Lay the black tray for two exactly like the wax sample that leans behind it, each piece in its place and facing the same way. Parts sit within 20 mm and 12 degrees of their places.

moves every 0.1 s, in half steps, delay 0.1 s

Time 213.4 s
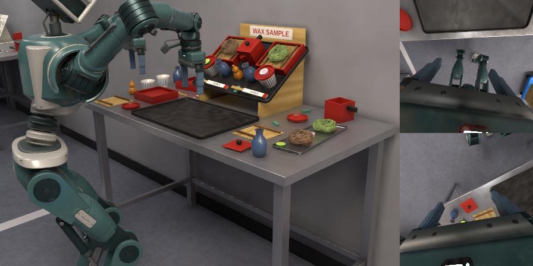C519 R493589627500600501458500591110e462522559 L439588702500600500542500409110e400551764

hold
R500494500 L500494500
R500482500e500482500 L500482500e500482500
R500464500e500464500 L500464500e500464500
R500450500e500452500 L500452500e500452500
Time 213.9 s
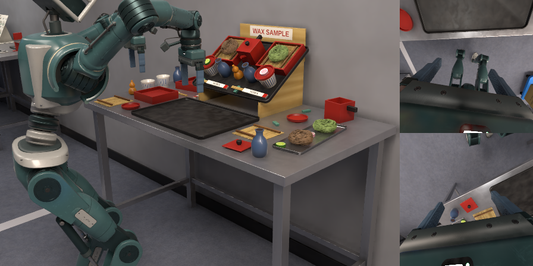C519 R493586627500600501457499591110e462521559 L439585702500600500542500409110e400549764

R500446500e498452500 L500446500e500450498
R500450500e498454500 L500448500e500452498
R500458500e500458500 L500456500e500458500
R500470500e504462500 L500470500e500464502
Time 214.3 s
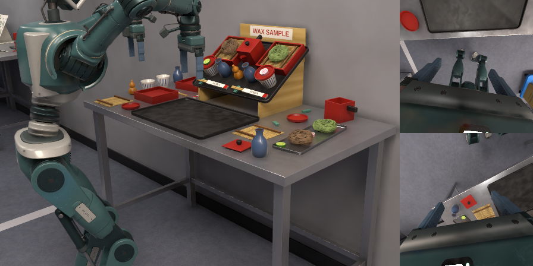C519 R493575627500600501457499591110e461511559 L439574702500600500542500409110e400539764

R500484500e504476500 L500486500e500478502
hold
hold
hold
